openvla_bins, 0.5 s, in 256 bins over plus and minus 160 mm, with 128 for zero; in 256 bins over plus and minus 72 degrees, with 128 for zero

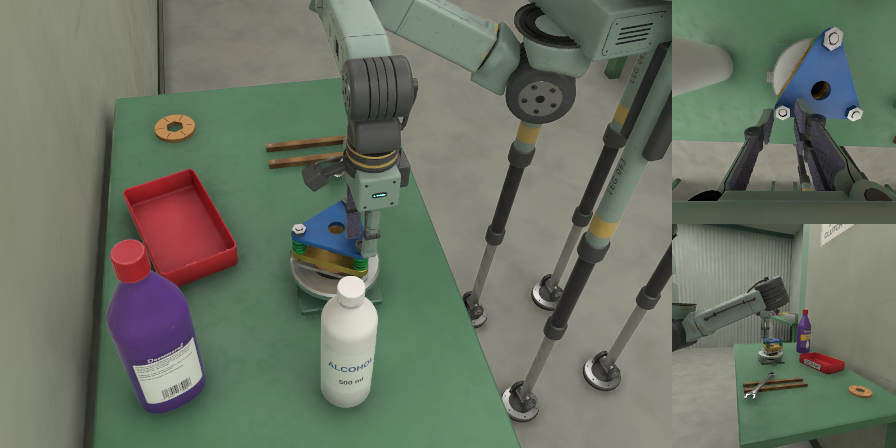R 41 17 903, -2 68 73, -22 -72 66, 26. Base. Camera 816, 2 -68 -73

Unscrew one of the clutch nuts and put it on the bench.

128 131 126 127 179 183 56 128 128 128
